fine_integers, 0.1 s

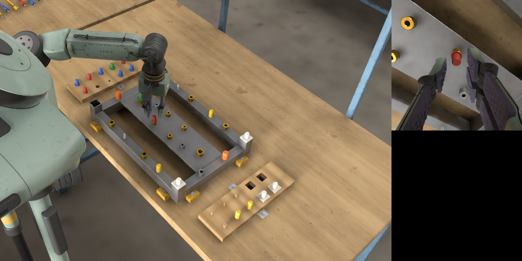R 598 15 95, 0 0 -100, -49 87 0, 27. Base. Camera -139 -736 1146, 54 42 -73, 67 -74 6
59836,1518,9516,7876,-30410,53,2656,0,0,0

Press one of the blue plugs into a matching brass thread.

61085,4989,11216,7873,-30409,19,2657,0,-1,0
